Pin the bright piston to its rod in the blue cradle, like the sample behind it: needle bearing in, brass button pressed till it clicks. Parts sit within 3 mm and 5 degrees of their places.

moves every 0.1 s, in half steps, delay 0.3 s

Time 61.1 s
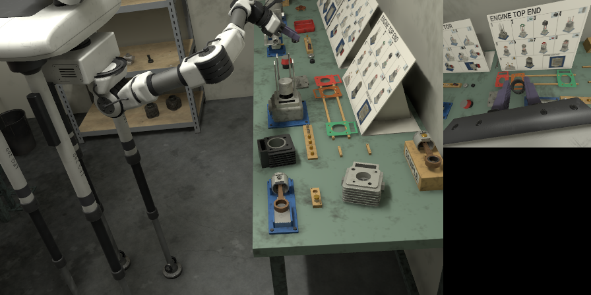C536 R545664627576564511514500401028e475637534

R513498384500514500500
R510500382500516500500
R504500383500516500500
R499504383498518501500
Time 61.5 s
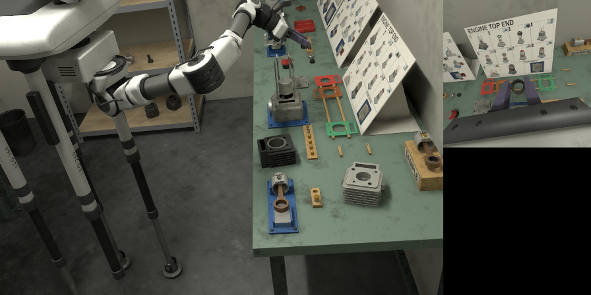C536 R549661606577564506508500400028e469636518

R495508383499520503500
R491512380501522502500
R485514381500522500500
R481518383500522500500
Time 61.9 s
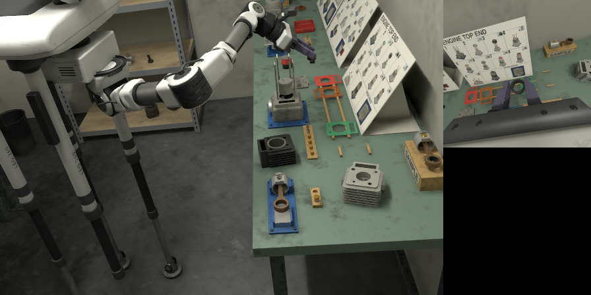C536 R551661579577564496495500400028e460637504

R476520386500524500500
R471524386500526500500
R468528388498528501500
R464530390498528501500
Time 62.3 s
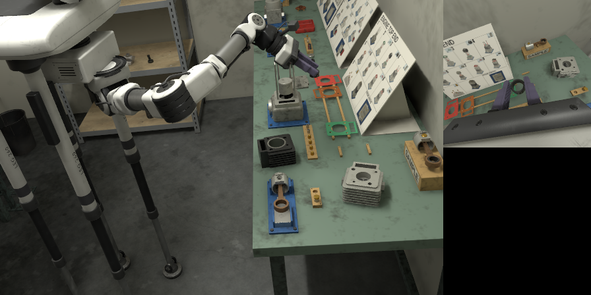C536 R548664555575564485480501402028e449640492

R459534393498530501500
R456538395500530500500
R452542396500532500500
R448546401500532500500e448510475
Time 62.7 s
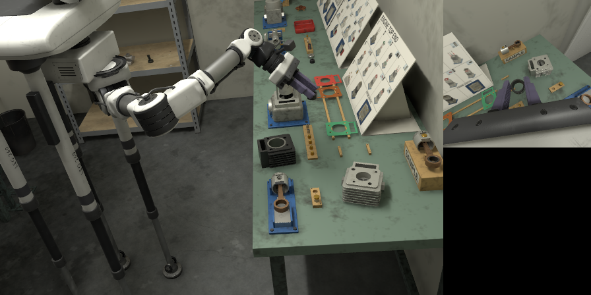C536 R542670531571564471461500408028e438642483

R446550406500534500500e452512478
R443554410500534500500
R442562415501532502500
R441570423499532503500
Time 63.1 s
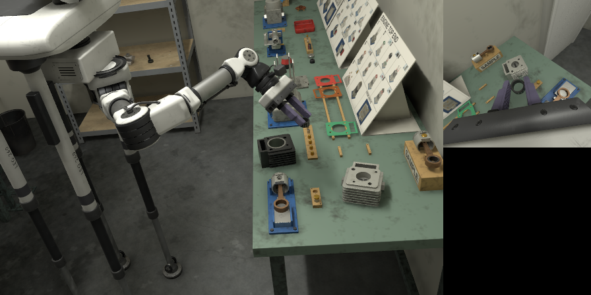C536 R532679510563564456442500419028e427646477

R445578430498532501500
R450586440500528500500
R456592451500524500500
R469584467500516500500
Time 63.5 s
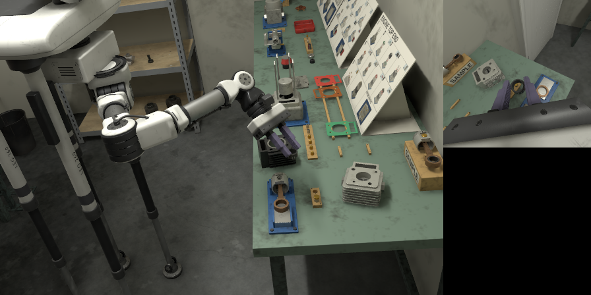C536 R521691492550565442424500434028e418651473

R481572481498510501500
R491550491
R496532497501502502500
R500514500
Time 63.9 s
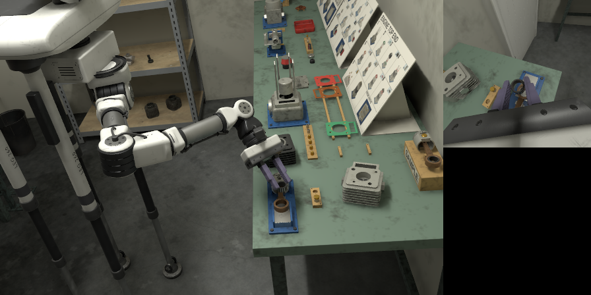C536 R512709481540564435414501448028e413660471

hold
hold
hold
hold
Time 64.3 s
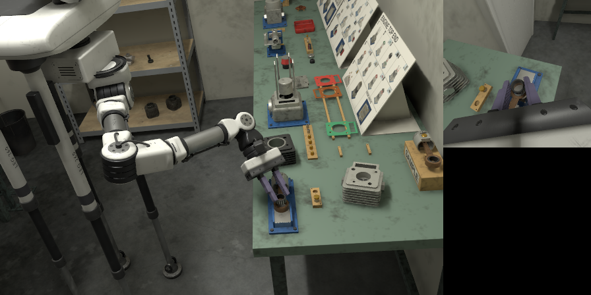C536 R511716480538565434413500450028e413664471

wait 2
R498504501
R498508501
R501512502
R501512502
R500512500
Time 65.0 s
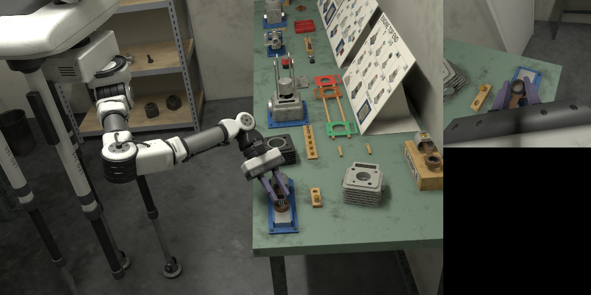C536 R511717480538565434413500450028e413664471

R500512500
R500510500
hold
hold
